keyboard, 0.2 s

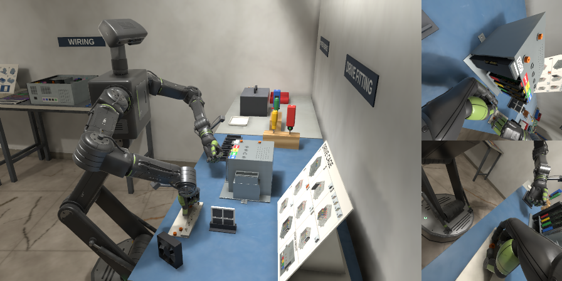R -110 676 1006, 1 100 1, -4 -1 100, 8, tips 18 30 106, 18 64 107, 7 43 74, -10 40 66, -21 39 59. L 5 565 1257, -6 -4 -100, -53 -85 7, 0, tips 15 -44 124, 22 -54 126, 4 -51 125, -13 -51 121, -28 -53 109. Base. Camera 676, -1 37 93, 100 3 0

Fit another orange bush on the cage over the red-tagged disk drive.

R> x6 thumb 0 5 0 index 0 -4 0
